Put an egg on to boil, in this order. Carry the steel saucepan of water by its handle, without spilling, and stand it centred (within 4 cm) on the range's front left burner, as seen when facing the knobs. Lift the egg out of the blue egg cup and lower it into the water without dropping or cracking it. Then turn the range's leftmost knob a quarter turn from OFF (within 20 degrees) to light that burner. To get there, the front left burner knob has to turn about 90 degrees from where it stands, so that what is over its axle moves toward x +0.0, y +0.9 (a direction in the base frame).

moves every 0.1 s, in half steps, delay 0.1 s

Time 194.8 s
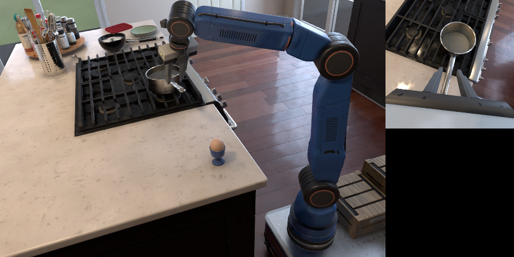C536 R464635521477589539586499552046

R561468392496444496500
R564476387496442496500
R566484385494440497500
R569488385496440498500
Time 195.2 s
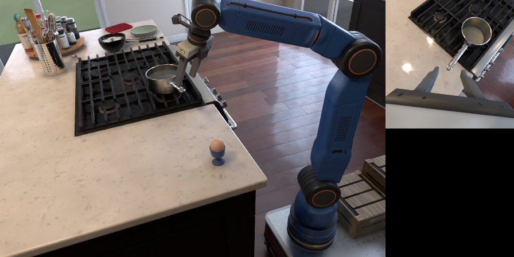C536 R476628499467590527560498580070

R571492386496440498500
R571494386496438498500
R571496386497438500500
R568500388497440500500
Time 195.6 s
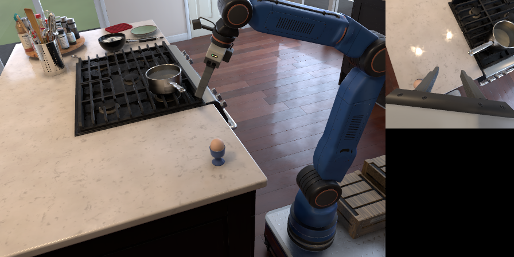C536 R490627476460591509521499598070

R564506392496444501500
R557516399496448501500
R552526406497452503500
R545536413497458503500
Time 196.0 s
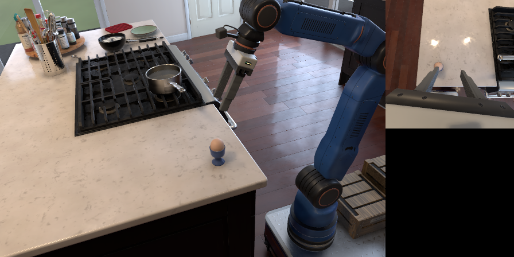C536 R503628454458590492481500598070

R540538420497464503500
R536536429499472501500
R529530440497478500500
R520520460497486500500
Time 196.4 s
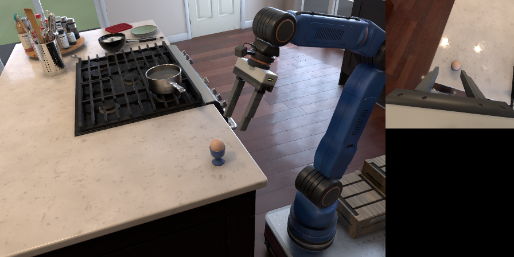C536 R511636438460590481456499590070

R512512475499492501500
R508504488
R504498496499498499500
hold
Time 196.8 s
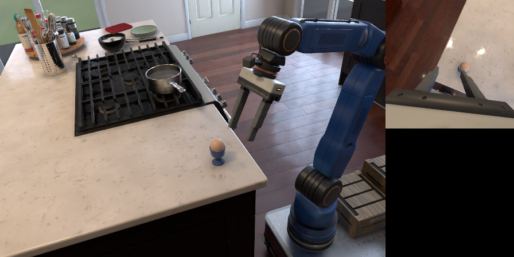C536 R514640432461589478450499586070

R501498499
hold
hold
hold
